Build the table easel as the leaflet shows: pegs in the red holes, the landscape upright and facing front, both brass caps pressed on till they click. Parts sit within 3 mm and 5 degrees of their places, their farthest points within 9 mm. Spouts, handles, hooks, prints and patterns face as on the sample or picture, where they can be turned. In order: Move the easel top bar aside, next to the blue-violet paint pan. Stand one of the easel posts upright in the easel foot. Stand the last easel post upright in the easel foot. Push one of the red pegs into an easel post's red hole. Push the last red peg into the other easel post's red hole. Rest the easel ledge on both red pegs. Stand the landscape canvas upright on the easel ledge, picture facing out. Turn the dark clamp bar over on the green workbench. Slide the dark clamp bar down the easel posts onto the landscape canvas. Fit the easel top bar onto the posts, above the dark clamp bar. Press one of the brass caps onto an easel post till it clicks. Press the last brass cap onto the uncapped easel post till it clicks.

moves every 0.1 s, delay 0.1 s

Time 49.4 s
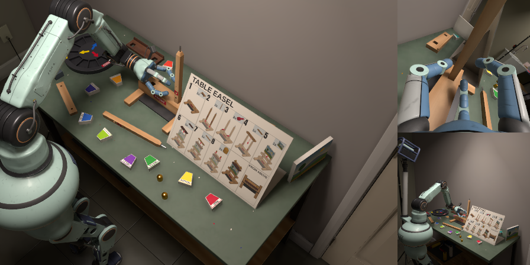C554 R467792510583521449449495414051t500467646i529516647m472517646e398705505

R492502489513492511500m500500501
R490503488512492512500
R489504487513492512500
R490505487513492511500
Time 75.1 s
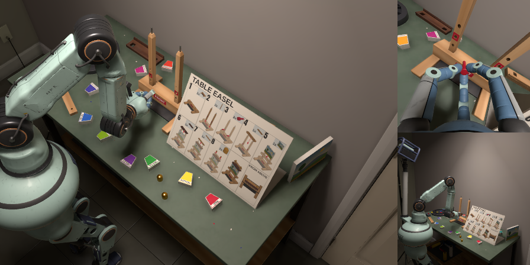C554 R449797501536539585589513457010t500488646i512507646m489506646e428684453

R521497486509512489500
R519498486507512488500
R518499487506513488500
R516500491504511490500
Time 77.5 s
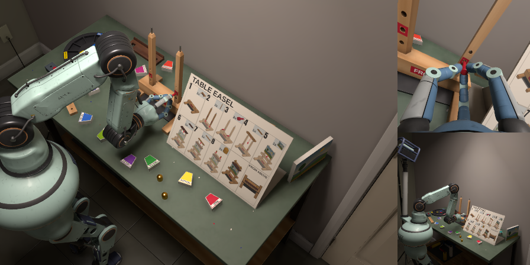C554 R466796497565513575575500434010t500488646i512507646m489506646e438703459

R503501503
hold
hold
R500500500
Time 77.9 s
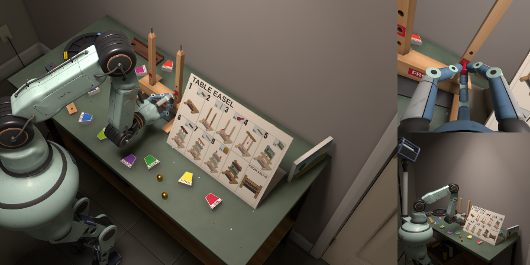C554 R467797498565513575575500434010t500488646i512507646m489506646e438703460

hold
R501500501
R502500503
R504501504
R504501505
R504501505
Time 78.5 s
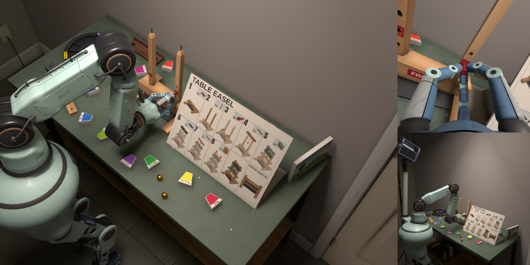C554 R468797499565513575575500434010t500488646i512507646m489506646e438703460

R504501505
R504501505
R504501505
R504501505501499501500
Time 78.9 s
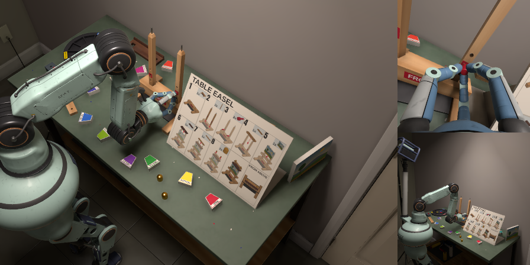C554 R469797501565513575575500434010t500488646i512507646m489506646e437703461

R504501505
R504501505500500500500
R504500505
R503500503
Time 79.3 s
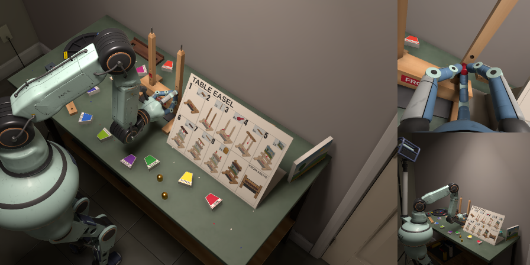C554 R471797503565513575576501435010t500488646i512507646m489507646e437703462

R500500500m519492488
hold
hold
hold
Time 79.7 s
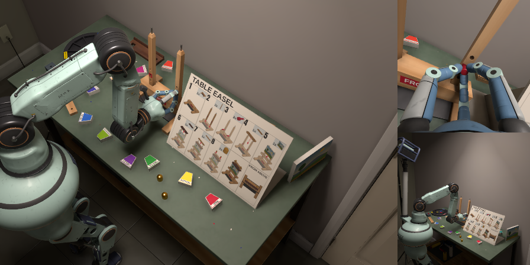C554 R471797503565513575576501435010t500488646i512507646m489507646e437703462

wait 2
Rt500513493i482491489m518492489
Rt500506497i492496496m508496496
Rt500499500i501500500m499500500
Rt500497500i502501500m498501500
Rt500496500i503502500m496502500
Rt500491500i507504500m493504500
Ri507504500m492505500
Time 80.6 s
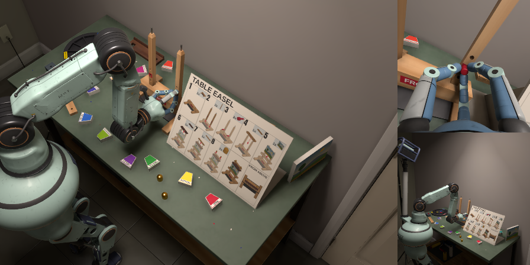C554 R471797503565513575576501435015t500485646i514508646m487508646e437703462

Rm492505501
Ri502501501m493504502
Ri500500501
hold
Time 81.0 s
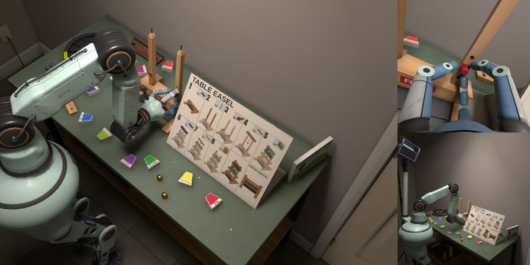C554 R471797503565513575576501435031t500477646i521512646m480512646e437703462

Rt500500501
Ri499499500
hold
R495499497499499500500m497501502
R487498491499498501500
R480498494496496503500m502499500
